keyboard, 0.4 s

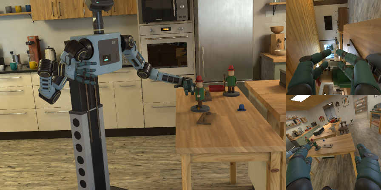R -250 241 1576, 97 19 16, 9 33 -94, 112, tips 19 -66 131, 19 66 131, -19 66 131, -19 -66 131. L 265 457 2083, -4 -1 -100, 7 100 -1, 10, tips 19 14 129, 19 -13 129, -19 -20 131, -19 19 131. Base. Camera 599, -1 22 97, 100 7 0

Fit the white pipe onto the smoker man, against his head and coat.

L> z30 thumb 0 14 1 index 0 -16 3 middle 0 -17 2 ring 0 18 2
